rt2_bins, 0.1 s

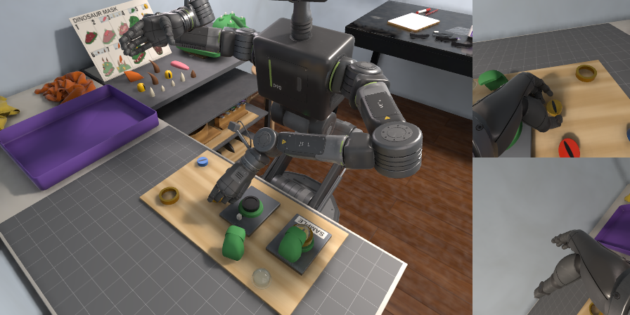R 511 -154 435, 77 63 -10, 63 -77 -1, 96, tips 15 -12 123, 21 106 124, 4 106 125, -13 107 122, -28 104 102. L 512 47 37, 8 -50 -86, -99 -17 0, 29, tips 15 -16 124, 15 -77 125, 6 -43 74, -10 -41 66, -21 -39 59. Base. Camera 934 515 733, -55 -50 -67, -66 75 -2

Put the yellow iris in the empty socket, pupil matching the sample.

0 128 128 128 128 128 128 0 128 128 128 128 128 128 128 128 128 128 128 128 128 128 128 128 128 126 128 128 128 175 128 128 128 128 128 128 128 128 128 128 128 128 128 128 128 128 128 128
